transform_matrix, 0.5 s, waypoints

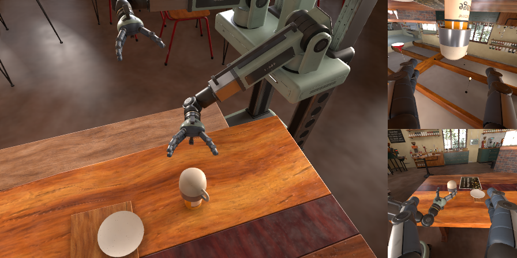R 615 -7 1118, 6 97 -22, 100 -7 -1, 126, tips 0 -75 146, 12 74 147, -12 74 147. L 585 322 923, 45 87 17, -89 46 0, 126, tips 0 75 146, 12 -74 147, -12 -74 147. Camera 821 777 1678, -29 -55 -78, -89 46 1
right matrix: 0.025 0.998 0.064 0.615 0.221 -0.068 0.973 -0.007 0.975 -0.010 -0.222 1.118; gripper: 0.126; thumb: 0.000 -0.075 0.146; index: 0.012 0.074 0.147; middle: -0.012 0.074 0.147
left matrix: 0.082 -0.888 0.453 0.585 0.152 0.460 0.875 0.322 -0.985 -0.003 0.172 0.923; gripper: 0.126; thumb: 0.000 0.075 0.146; index: 0.012 -0.074 0.147; middle: -0.012 -0.074 0.147

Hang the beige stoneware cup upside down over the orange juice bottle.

right matrix: 0.025 0.998 0.065 0.615 0.221 -0.069 0.973 -0.007 0.975 -0.010 -0.222 1.117
left matrix: 0.073 -0.889 0.453 0.579 0.149 0.458 0.876 0.309 -0.986 0.003 0.166 0.931; index: 0.012 -0.073 0.147; middle: -0.012 -0.073 0.147
